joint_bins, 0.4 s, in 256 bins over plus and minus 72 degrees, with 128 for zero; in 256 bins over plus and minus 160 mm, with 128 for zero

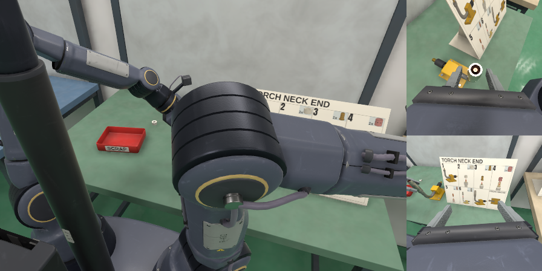R joints 42 -23 -23 109 42 71 84, 282 -447 307, 81 21 -54, 25 -97 0, 110. L joints -29 20 -1 112 23 26 119, 431 -53 180, 27 -62 -74, -92 -40 0, 56. Torso joints 487. Base. Camera -227 -261 662, 78 23 -59, 29 -96 1

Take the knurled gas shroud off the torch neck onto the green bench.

128 128 128 128 128 128 128 255 128 129 128 128 128 127 128 74 128 128 128 128
